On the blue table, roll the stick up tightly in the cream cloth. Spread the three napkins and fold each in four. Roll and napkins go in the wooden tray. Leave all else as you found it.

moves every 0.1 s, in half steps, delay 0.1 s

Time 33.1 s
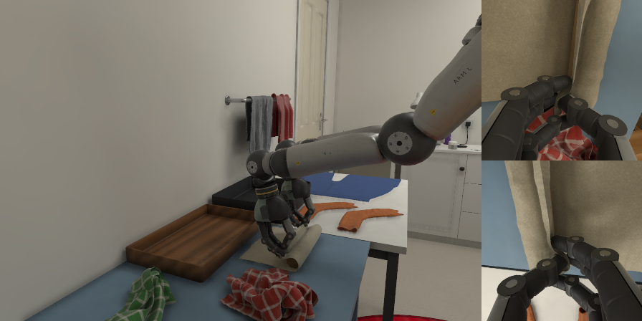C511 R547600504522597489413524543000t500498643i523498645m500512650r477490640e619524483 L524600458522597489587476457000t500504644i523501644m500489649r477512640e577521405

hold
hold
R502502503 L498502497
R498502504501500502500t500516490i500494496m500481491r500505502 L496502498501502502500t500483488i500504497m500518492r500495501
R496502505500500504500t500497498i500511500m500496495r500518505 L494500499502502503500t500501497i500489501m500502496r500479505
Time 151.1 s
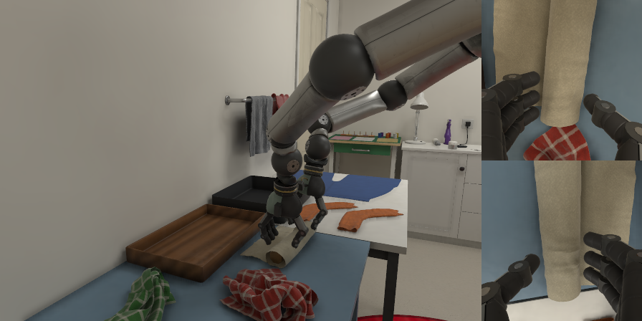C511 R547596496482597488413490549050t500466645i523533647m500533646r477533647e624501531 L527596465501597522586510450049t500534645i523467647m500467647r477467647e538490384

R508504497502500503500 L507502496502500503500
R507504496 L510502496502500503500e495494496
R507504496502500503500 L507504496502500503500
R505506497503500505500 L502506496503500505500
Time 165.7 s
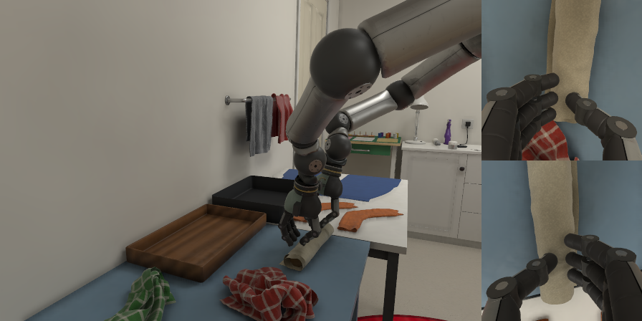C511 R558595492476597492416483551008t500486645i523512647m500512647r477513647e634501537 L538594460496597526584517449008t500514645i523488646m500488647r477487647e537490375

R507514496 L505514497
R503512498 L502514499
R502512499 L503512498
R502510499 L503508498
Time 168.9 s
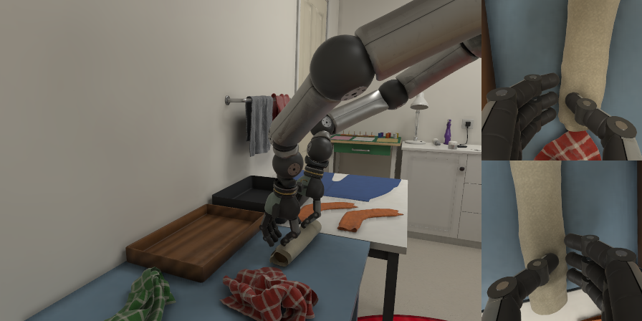C511 R545597499476597492415483551008t500487645i523513647m500513647r477512646e625500533 L525597468496597526584517449009t500514645i523488646m500488647r477487647e538490385

R500496496499500498500t500482500i500511500m500511500r500511500 L504494495499500498500t500517500i500489500m500489500r500489500
R502494496t500480499i500512500m500512500r500512500 L502492496t500519499i500488500m500488500r500488500
R504494495499500498500t500482499i500512500m500512500r500512500 L503492498499500498500t500516499i500488500m500488500r500488500
R505492497498500497500t500490499i500512500m500512500r500512500 L505494497498500497500t500510499i500488500m500488500r500488500
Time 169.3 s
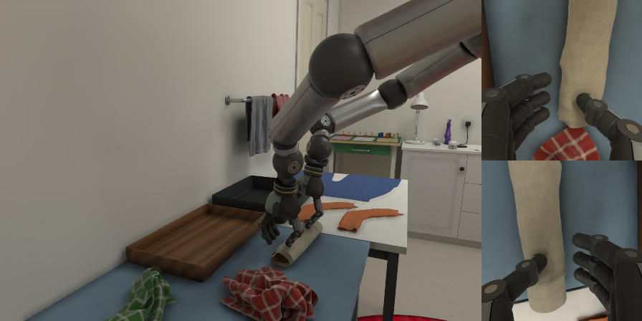C511 R545596499477597491415485551038t500469645i523524647m500524647r477524646e625500533 L525596467497597525584516449037t500531645i523476646m500476647r477476647e538489384

R505494497498500497500i500510500m500510500r500510500 L508494497498500497500i500490500m500490500r500490500
R507498496498500497500t500499500 L508498497498500497500t500501500
R508500495498500497500t500501500 L508500497497500495500
R507500496498500497500 L508500495
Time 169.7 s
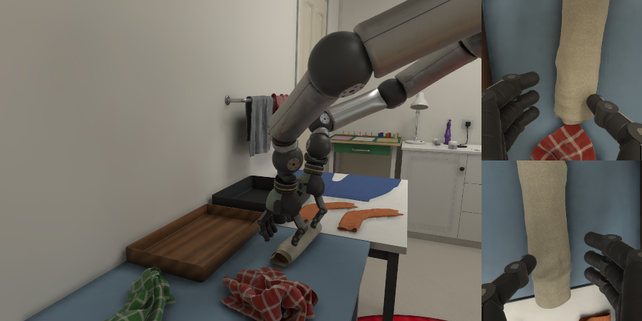C511 R546595498480597489415488551055t500462645i523535647m500535647r477535646e624499533 L526595466500597523585512448055t500538645i523465646m500465647r477465647e538489385

R510500496498500497500 L508500495498500497500
R510502496498500497500 L508502495498500497500
R508502495 L508502495
R507502496 L508504495499500498500
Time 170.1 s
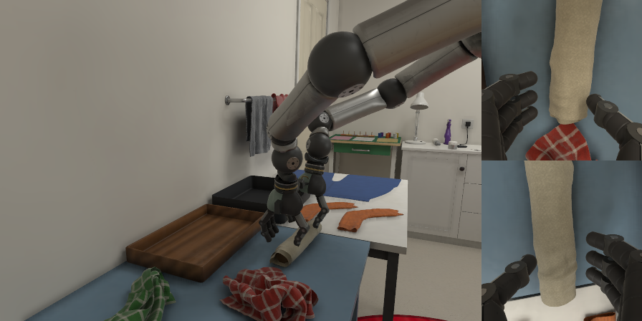C511 R547595497482598488415491551055t500462645i523535647m500535647r477535646e624500533 L528594466502598521585509448055t500538645i523465646m500465647r477465647e538489385

R507504496499500498500 L507504496
R505506497498500497500 L505506497500500496500
R503508498 L505508497
R503510498 L503510498
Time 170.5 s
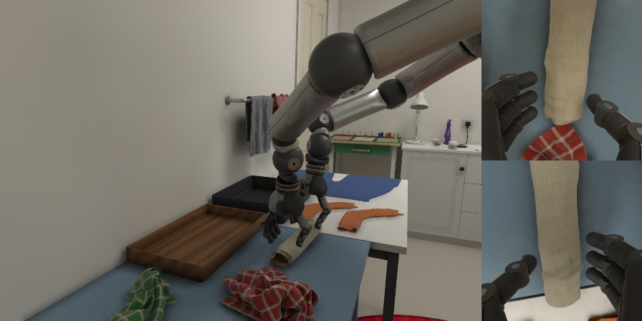C511 R548596497484598487415493551055t500462645i523535647m500535647r477535646e624500532 L529595465505598521585507448055t500538645i523465646m500465647r477465647e538490385

R501514494 L500514496
R498518494 L498518494
R498520497e487498491 L500520496
R499520498 L499520498
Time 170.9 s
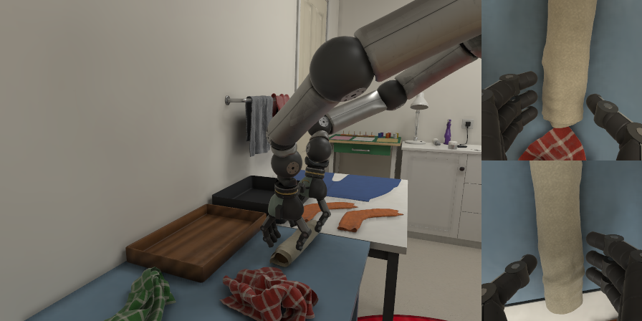C511 R548599496484598486415493552055t500462645i523535647m500535647r477535646e623501531 L529598464505598521585507448055t500538645i523465646m500465647r477465647e539491386

R500518500501500502500 L500518500501500502500
R502520499502500503500 L502520499500500504500
R503518498502500503500 L502518496502500506500
R503514498502500503500 L503514498503500505500
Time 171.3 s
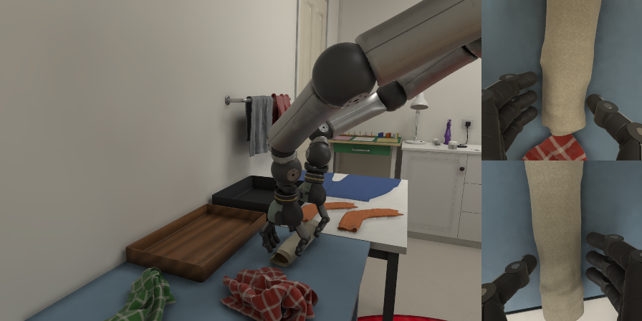C511 R548603496483598487415491551055t500462645i523535647m500535647r477535646e623502530 L529603464503598521585508448055t500538645i523465646m500465647r477465647e540494386

R503510498503500505500 L501510497503500505500
R502506499 L502506499
L502502499501500502500
R502502499501500502500 L502502499
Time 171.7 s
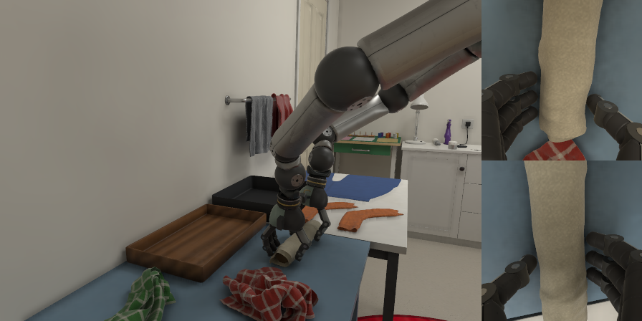C511 R548605496480597489415489551055t500462645i523535647m500535647r477535646e624503530 L529604464501597523585512448055t500538645i523465646m500465647r477465647e541494385

hold
hold
R503500501501500502500t500502500i500498500m500498500r500498500 L504500502501500502500t500498500i500502500m500502500r500502500
R504502502502500503500t500505500i500495500m500494500r500495500 L505502504502500503500t500495500i500505500m500505500r500506500
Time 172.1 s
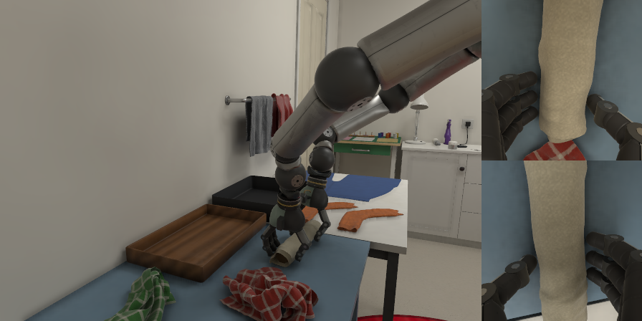C511 R548605496480597489415488551055t500462645i523535647m500535647r477535646e625503530 L529604464500597523585512448055t500538645i523465646m500465647r477465647e541495385

R504502502t500509500i500491500m500491500r500492500 Lt500491500i500508500m500509500r500509500
Rt500511500i500490500m500494500r500490500 Lt500489500i500510500m500510500r500506500
Rt500505500i500495500m500494500r500495500 Lt500495500i500505500m500505500r500506500
R500502500t500505500i500495500m500495500r500495500 Lt500495500i500505500m500504500r500505500
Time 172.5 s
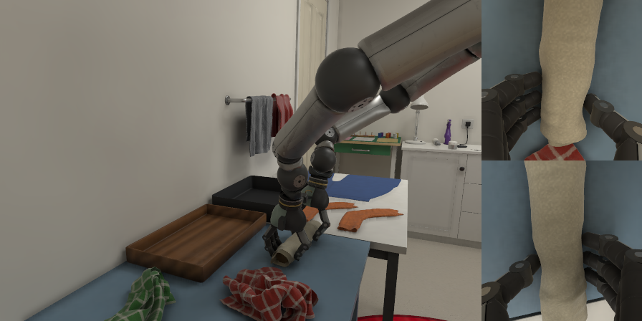C511 R548605497478597490415486551040t500470645i523527647m500528647r477527647e626503531 L529604465499597524585514448039t500530645i523473646m500473647r477472647e541495385

Rt500505499i500496499m500496499 L500500500t500495499m500503499r500504499
R500500500t500516495i500491497m500492497r500492498 Lt500484495i500508498m500509498r500509497
Rt500526491i500486496m500487496r500488497 Lt500475491i500513496m500514496r500514496
Rt500525491 Lt500476491m500513496r500513496
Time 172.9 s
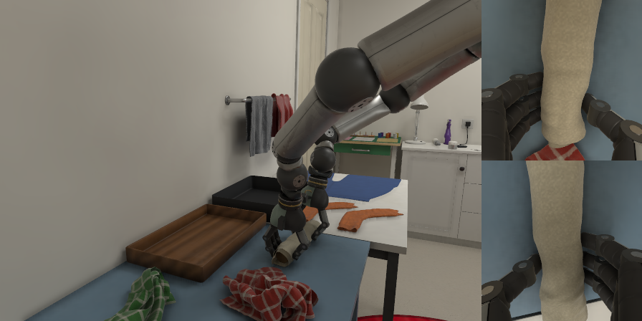C511 R548605497478597490415486551036t500471645i523526646m500525646r477525646e626503531 L529604465499597524585514448037t500529645i523474646m500474647r477474647e541495385

Rt500522493i500488497m500489497r500491497 Lt500479493i500510497m500511497r500511497
R502502499 Lt500480493
Rt500521493
Lt500479493
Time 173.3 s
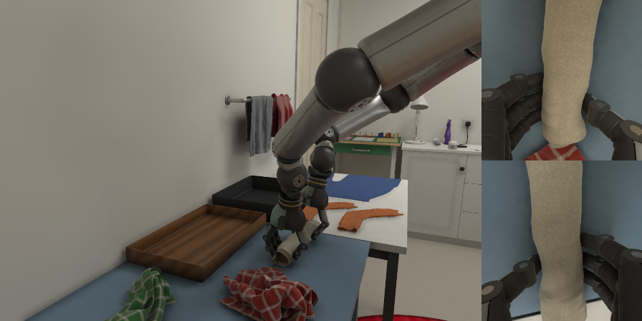C511 R548605497478597490415486551036t500472645i523526646m500525646r477525646e626503531 L529604465499597524585513448036t500529645i523475646m500475646r477474647e541495385

hold
hold
Rt500522492i500488497r500489497 Lt500478493r500512497
Rm500488497r500488497 Li500510498m500512497
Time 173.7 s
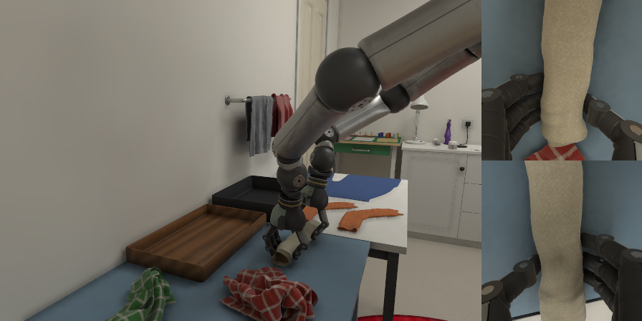C511 R548605497478597490415486551036t500472645i523526646m500526646r477526646e626503531 L529604465499597524585514448037t500528645i523475646m500474646r477473647e541495385

Rt500523492i500487497
R502498499 L502500499
R502494499 L502494499
R500486500501500502500 L500486500501500502500e492486498
R499478498502500503500 L499478498502500503500t500479493e488482493
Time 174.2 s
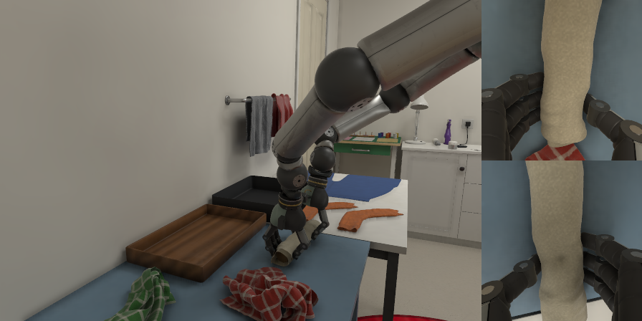C511 R548604497478597490415486551036t500472644i523526647m500526647r477526646e626503531 L529603465499597524585514448037t500528645i523475646m500474647r477473647e540494385

R497470499503500505500 L497470499503500505500e489480486
R494462499503498508500t500522493 L494464499504498507500m500511497r500512497e486480483
R488458503505498508500 L489460502505498508500
R481454503505498508500 L482454502506498510500t500480493
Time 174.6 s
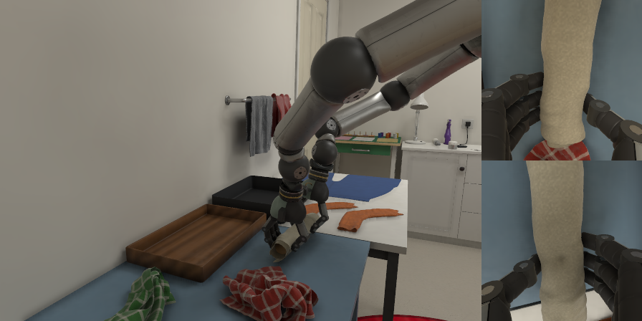C511 R547597497474596492416481550036t500472645i523526647m500526647r477526646e628500535 L528596465495596526584519449037t500528645i523475646m500474647r477473647e537490380

R470454505506496510500 L472454504508498512500
R458458508508496512500 L461458506508496512500
R446466513508496512500i500487497m500488497 L450464511506496513500
R437472517506496513500t500521493e469480492 L440472514506496513500
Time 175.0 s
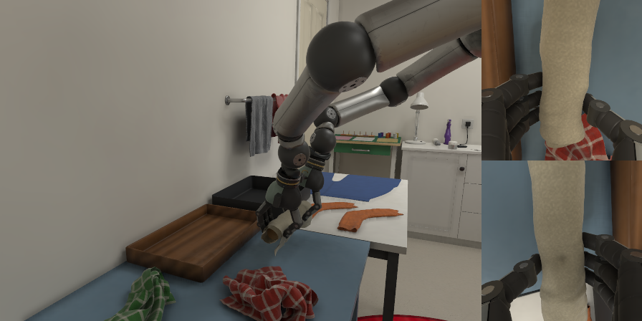C511 R538587499466594497417472547036t500472645i523526647m500526647r477526646e625497535 L520587467486594531583528452037t500528645i523475647m500474647r477473647e535486377

R429480519506496513500e463480486 L434480519508496512500
R424488522508496512500i500488497r500489498 L427488520508496512500
R421494522508496512500 L426494521506496513500e501492528
R424498522506496513500 L429498522506496513500e503494534
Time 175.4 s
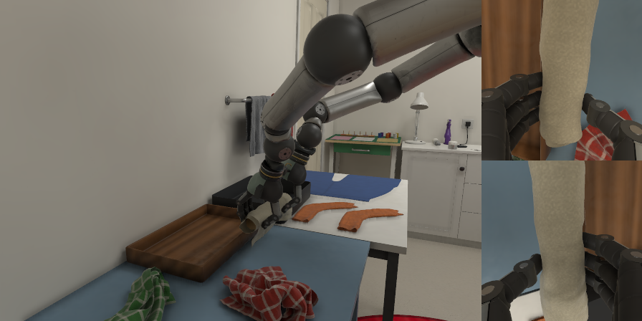C511 R522583504458591500418462543036t500472645i523526647m500526647r477526646e617494531 L504583471477591535582538457036t500528645i523475647m500474647r477473647e535484380

R433500521506496513500r500489497 L436500522506498513500
R444502519505498511500t500520493m500489497 L446500520506498510500
R458500515504498510500 L458502515505498508500
R472500508 L471502511503500508500
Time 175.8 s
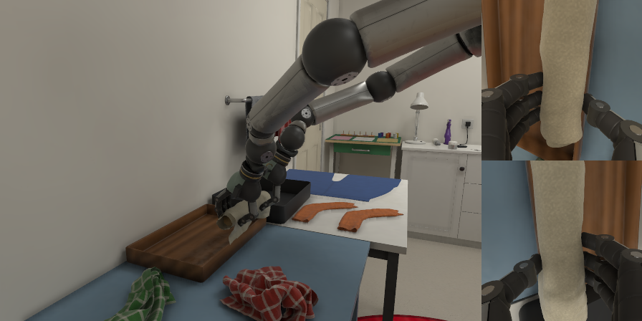C511 R507584509451587503421454540036t500472644i523526647m500526647r477526647e611494525 L490583476469587538579546460036t500528645i523475647m500474647r477473647e536485386

R484502505502500503500t500520494 L484502505
hold
L502500499501500502500
hold
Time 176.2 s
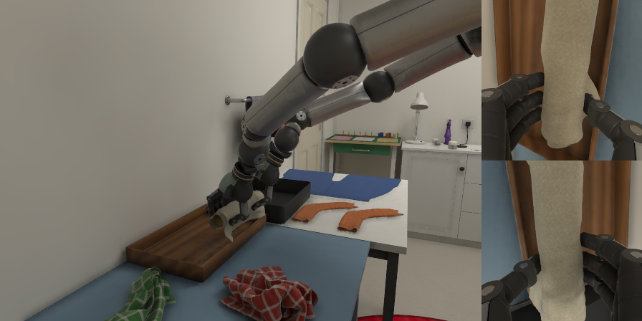C511 R503584511449586504422452540036t500472645i523526647m500526647r477526646e610494524 L487583478467586539578548460036t500528645i523475647m500474647r477473647e537485387

hold
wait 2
Rt500519494
Ri500489497e493498500 Le500500507
hold
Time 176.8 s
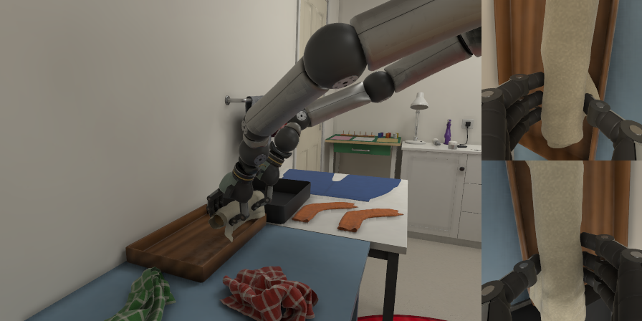C511 R504584511449586504422452540036t500472645i523526647m500526647r477526646e610494524 L487583478467586539578549460036t500528645i523475647m500474647r477473647e536485387

R502498499e495504503 Le497504502
Re496508505 Le496506500
Re496510505 Le496508500
Re496508505 Le496508500
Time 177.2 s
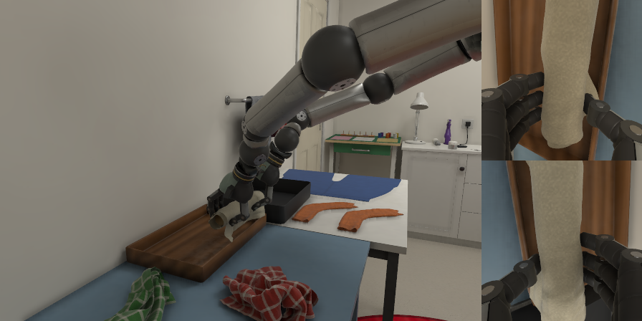C511 R503584511449586504422452540036t500472645i523526647m500526647r477526646e610496526 L487583478467586539578549460036t500528645i523475647m500474647r477473647e535487386

R503498498e496510505 Le494510499
Re497512507 L503498501e494510499
Re497514507 Le494512499
Re497516507 Le494514499
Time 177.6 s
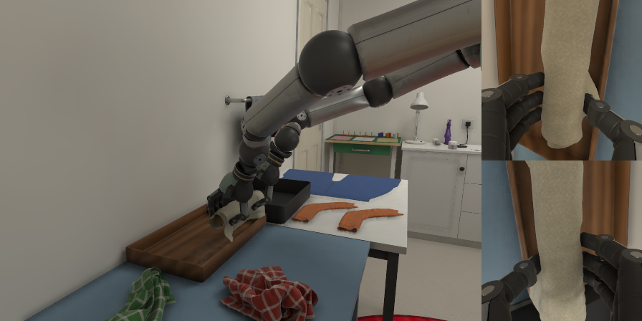C511 R504584511449586504422452540036t500472645i523526647m500526647r477526646e610499528 L487583478467586540578549460036t500528645i523475647m500474647r477473647e534489384

Re496516505 Le494514499
Re496518505 L502498499e494514499
Re495518508 Le493516497
Re495520508 Le494518499
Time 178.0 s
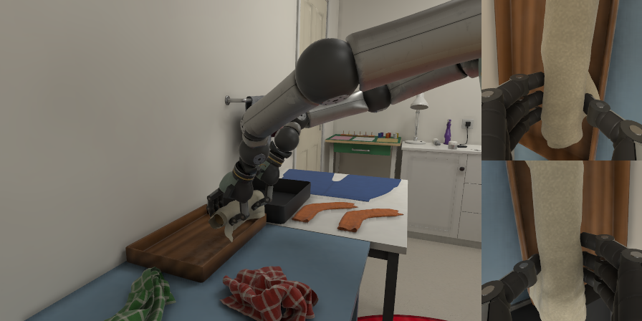C511 R504584511449586504422452540036t500472645i523526647m500526647r477526646e611503530 L487583478467586539578549460036t500528645i523475647m500474647r477473647e532493382

Re494520506 Le494518499
Re494520506 Le494518499
Re494522506 Le496518500
Re493522504 Le496518500
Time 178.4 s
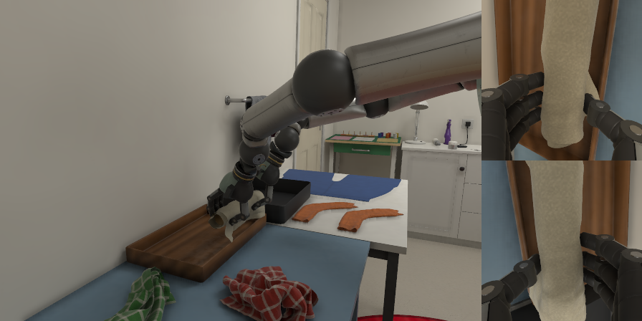C511 R504584511449586504422452540036t500472645i523526647m500526647r477526646e611509532 L487583478467586539578549460036t500528645i523475647m500474647r477473647e531497380

Re493522504 Le496520500
Re492522503 Le496520500
Re492522503 Le497522502
Re494522502 Le497522502
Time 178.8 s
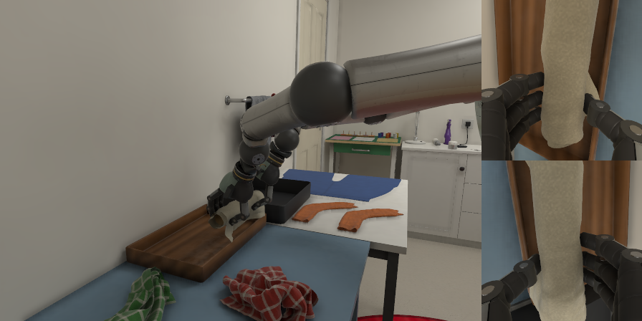C511 R503583511449586504422452540036t500472645i523526647m500526647r477526646e610514534 L487583478467586539578549460036t500528645i523475647m500474647r477473647e530502378

Re493520500 L503500501e498520504
Re493518500 Le498518504
Re493518500 Le498518504
Re493518500 Le498518504
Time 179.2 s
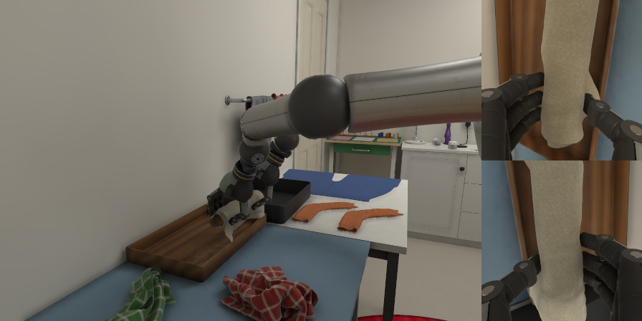C511 R504584511449586504422452540036t500472645i523526647m500526647r477526646e610519535 L487583478467586539578549460036t500528645i523475647m500474647r477473647e529506378

Re492518498 Le498518504
Re492518498 Le499518506
Re492518498 Le499518506
R502500499e492518498 Le499518506
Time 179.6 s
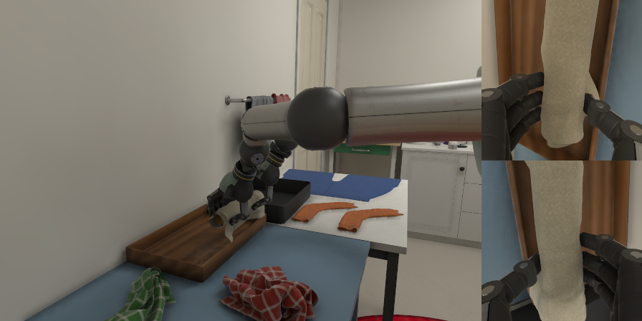C511 R503583511449586504422452540036t500472645i523526647m500526647r477526646e609524535 L487583478467586539578549460036t500528645i523475647m500474647r477473647e529510377

Re491518496 Le499520506
Re491516496 Le500516507
Re491516496 Le502516506
Re491518496 Le502520506
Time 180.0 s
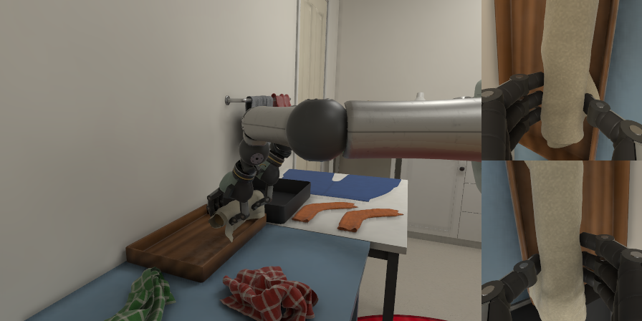C511 R503584511449586503422452540036t500472645i523526647m500526647r477526646e608528536 L487583478467586539577549460036t500528645i523475647m500474647r477473647e529515377

R503500498e490518495 Le502522506
Re490518495 Le503520508
Re491516494 Le503516508
Re491512494 Le503514508
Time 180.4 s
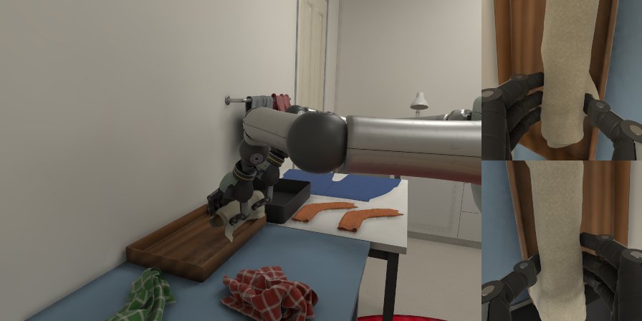C511 R504584511449586503422452540036t500472645i523526647m500526647r477526646e607533535 L487583478467586539577549460036t500528645i523475647m500474647r477473647e529519377

Re492510495 Le502514506
Re494510494 Le503512508
Re494508494 L501500502e503510508
Re494508494 Le503510508
